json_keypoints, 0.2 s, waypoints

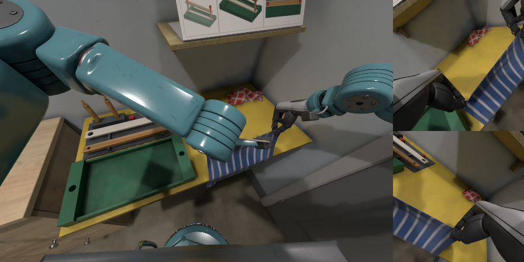R 450 -284 128, -16 3 -99, 98 16 -15, 0, tips 16 40 125, 16 52 126, 7 45 63. L 376 -53 128, -12 -11 -99, -98 -14 13, 0, tips 15 -40 125, 17 -51 126, 6 -45 63. Base. Head -2 52. Camera 183 -3 479, 62 -2 -79, -4 -100 0
{"right": {"points": [469.4, -287.0, 246.5, 440.5, -285.4, 129.6, 460.0, -282.2, 126.5], "thumb": [16.0, 40.1, 125.0], "index": [16.4, 52.3, 125.8], "middle": [6.5, 44.9, 62.8]}, "left": {"points": [390.8, -40.7, 246.6, 366.6, -54.8, 129.5, 386.2, -52.1, 126.8], "thumb": [15.1, -40.0, 125.4], "index": [16.6, -51.5, 125.6], "middle": [6.2, -44.9, 62.9]}, "base": [0.0, 0.0, 0.000], "head": [-0.035, 0.908]}

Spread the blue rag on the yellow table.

{"right": {"points": [500.9, -271.6, 224.5, 482.0, -271.9, 105.6, 502.3, -269.2, 104.1], "thumb": [16.7, 53.1, 120.5], "index": [19.2, 39.5, 121.2], "middle": [6.5, 44.1, 63.3]}, "left": {"points": [423.6, -34.0, 224.7, 407.1, -41.5, 105.6, 426.8, -38.3, 104.4], "thumb": [16.2, -54.0, 120.7], "index": [18.6, -39.2, 121.4], "middle": [6.2, -44.1, 63.4]}, "base": [-0.2, 0.2, 0.000], "head": [-0.035, 0.906]}
